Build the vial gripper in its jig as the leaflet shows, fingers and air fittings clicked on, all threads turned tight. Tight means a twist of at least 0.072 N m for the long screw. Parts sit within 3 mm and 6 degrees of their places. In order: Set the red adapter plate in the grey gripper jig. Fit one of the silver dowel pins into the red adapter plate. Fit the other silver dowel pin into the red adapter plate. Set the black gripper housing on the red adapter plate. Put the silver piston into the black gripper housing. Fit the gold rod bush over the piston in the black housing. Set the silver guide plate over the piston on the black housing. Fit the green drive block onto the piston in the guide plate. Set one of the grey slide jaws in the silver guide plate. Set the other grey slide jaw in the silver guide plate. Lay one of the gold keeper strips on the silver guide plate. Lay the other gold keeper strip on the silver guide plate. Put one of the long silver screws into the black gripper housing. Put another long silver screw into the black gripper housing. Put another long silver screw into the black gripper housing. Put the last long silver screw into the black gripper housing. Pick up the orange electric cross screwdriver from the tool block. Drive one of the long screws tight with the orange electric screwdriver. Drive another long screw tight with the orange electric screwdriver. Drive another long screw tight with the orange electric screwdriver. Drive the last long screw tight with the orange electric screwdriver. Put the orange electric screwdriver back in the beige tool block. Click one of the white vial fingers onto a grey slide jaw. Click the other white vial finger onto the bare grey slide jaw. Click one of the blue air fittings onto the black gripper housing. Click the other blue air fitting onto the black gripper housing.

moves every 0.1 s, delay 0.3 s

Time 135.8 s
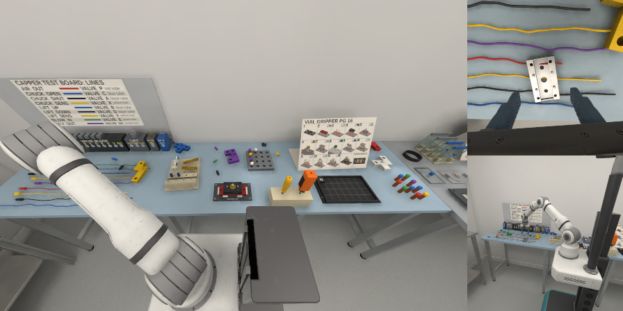C546 R331668359500600500599500514072e399564315 E410546

hold
R500514499500497501500
R500529498500494501500
R499538499500494500500
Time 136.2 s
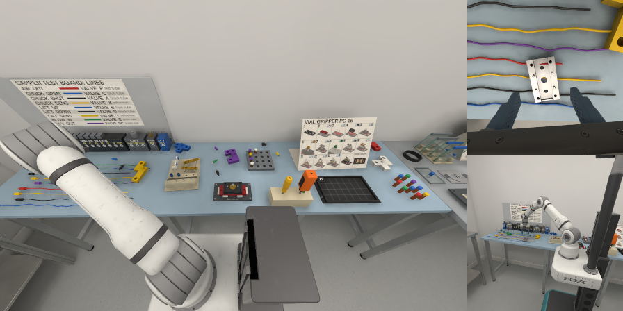C546 R331668359500600500599500514072e400563315 E410546

R498536499
R499531499
R500525500
R500515501
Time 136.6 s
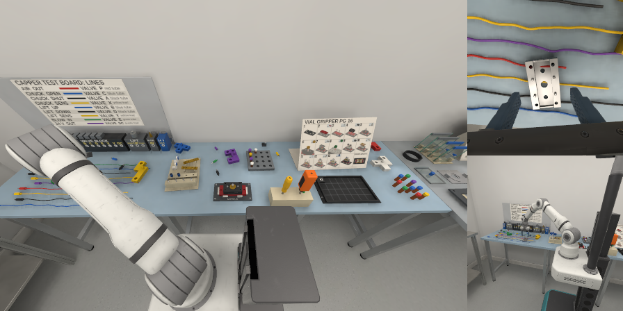C546 R331677359500600500598500520072e398568316 E410546

R501506500
hold
hold
hold
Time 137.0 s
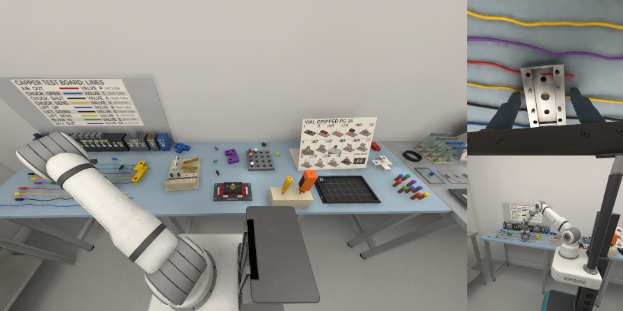C546 R331688359500600500598500521072e395574318 E410546

R500500500500499500460
R500500500500499500460
R500500500500500500460
R500500500500501500460
R500500500500500500460
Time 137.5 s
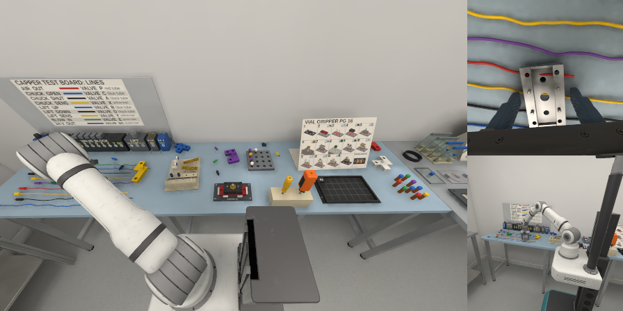C546 R331688359500600500598500521070e395574318 E410546

R500500500500500500490
R500500500500500500490
R500500500500500500490
hold
hold
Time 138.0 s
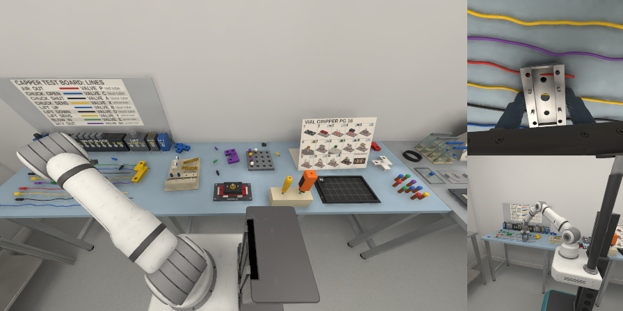C546 R331688359500600500598500521056e394574318 E410546

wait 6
R500481500500497500500
R502460500500494500500
R512442500500489500500
R526440500499485500500
R543450501499482500500
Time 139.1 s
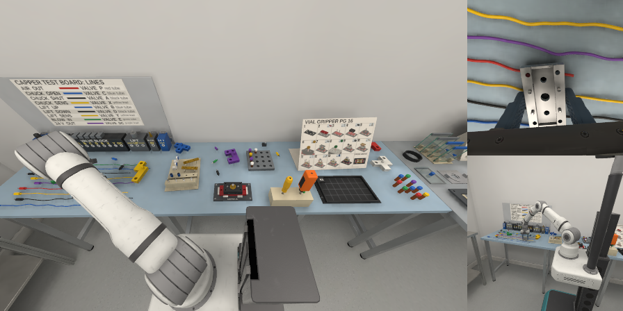C546 R331681359499600500597500525056e397569317 E410546

R558466501500482500500
R568483501500484499500
R570493501500485499500
R571499500499486499500
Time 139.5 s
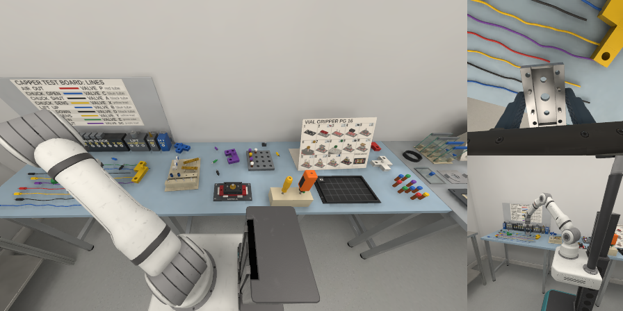C546 R343663359499600500590501544056e406556314 E410546

R572500500500486499500
R572500501500486500500
R572500501500486500500
R572500501500486499500
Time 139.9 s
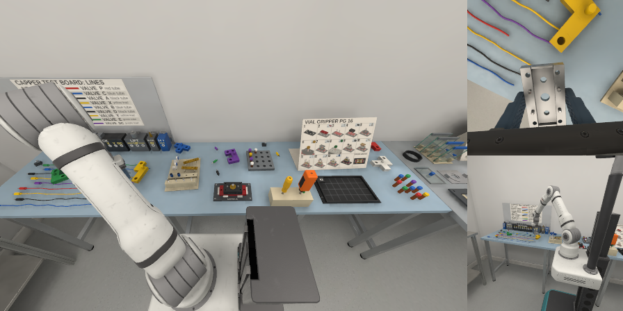C546 R375660360499600500577501563056e426539311 E410546

R572500501500486499500
R572500501500486499500
R572500501500486499500
R572500501500486499500
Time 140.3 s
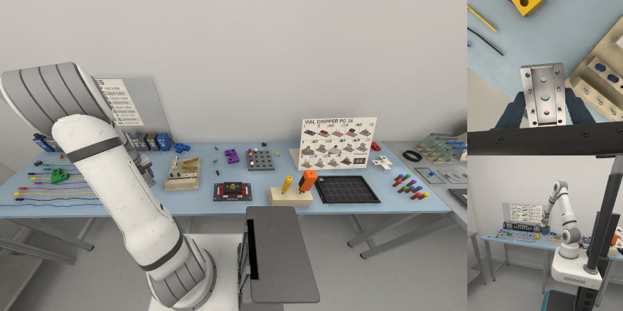C546 R400660360499600500565500576056e438533310 E410546

R571500501500486499500
R571500502500486499500
R572500502500486499500
R572500502500486499500
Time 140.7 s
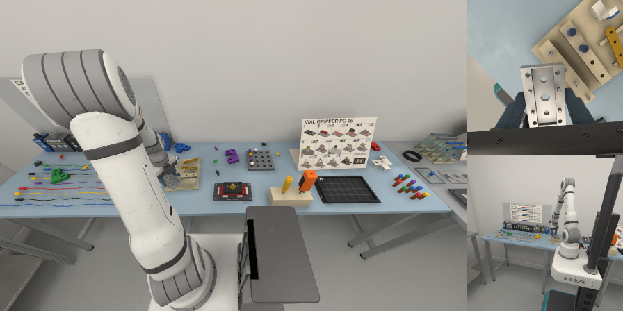C546 R433660361499600500547500588056e455528307 E410546

R572500502500486499500
R572499502500486499500
R572500502500486500500
R572502502500486500500
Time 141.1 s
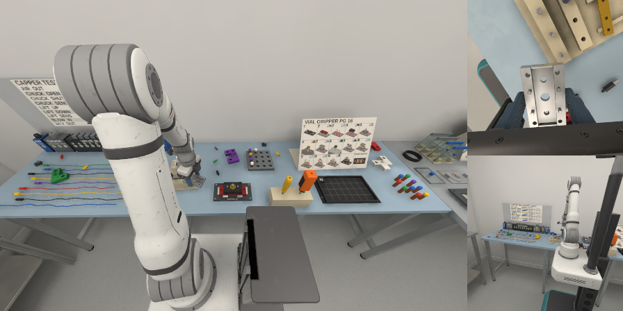C546 R462660362500600500528500596056e466526306 E410546

R569506502500486499500
R557515502500487499500
R540523502500489499500
R521520502
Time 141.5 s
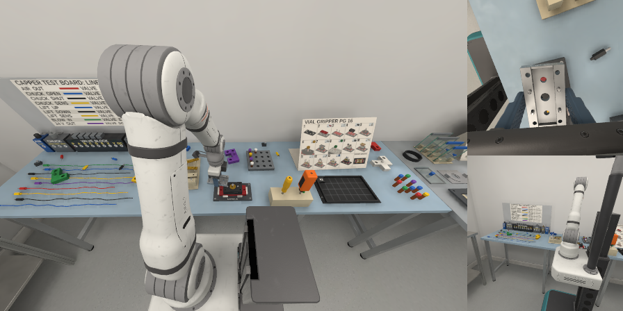C546 R487661362499600500512500599056e475527307 E410546

R508510501500497499500
hold
hold
hold
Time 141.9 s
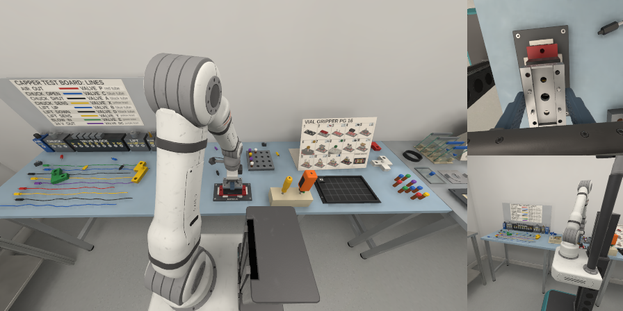C546 R501668363500600500499500600056e485531314 E410546

R499503501
R499506501501501500500
R499506501
hold
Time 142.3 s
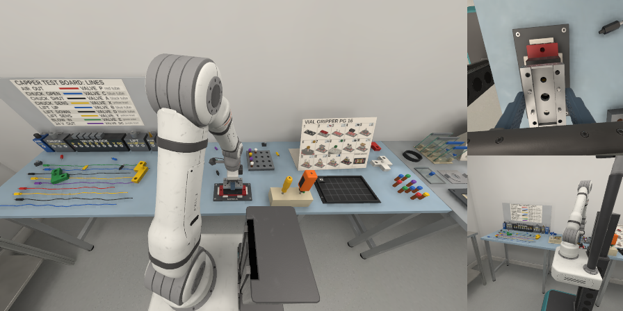C546 R501668363500600500498500600056e485532314 E410546

R499502499
R500503500
R500505500
R500506500
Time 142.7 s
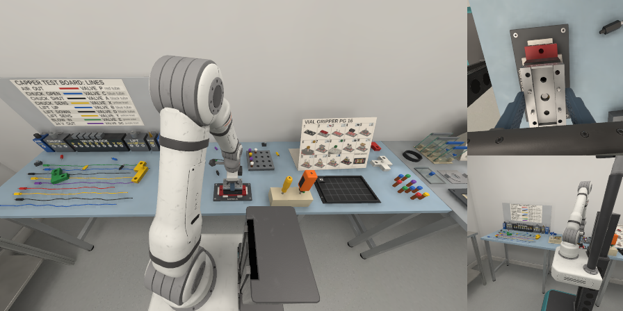C546 R501670363500600501499499600056e485532315 E410546

R500505500
R500502500
hold
hold
